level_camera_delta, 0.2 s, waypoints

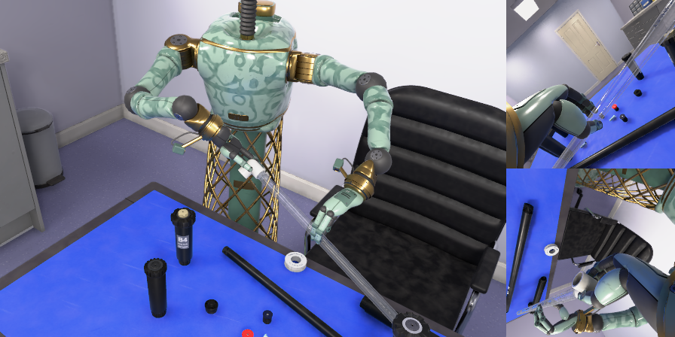R 32 604 896, 67 32 -67, 45 54 71, 17, tips 11 23 104, 20 50 105, 3 57 105. L 179 667 753, -31 93 -19, 57 34 74, 14, tips 12 -27 104, 17 -53 106, 4 -55 105. Camera 848, 3 56 83, 100 -6 0

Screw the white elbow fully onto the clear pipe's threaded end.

R499500500500500500485t511538480i497477488m502484494 L501500500500500501486t506466482i499528485m500515493
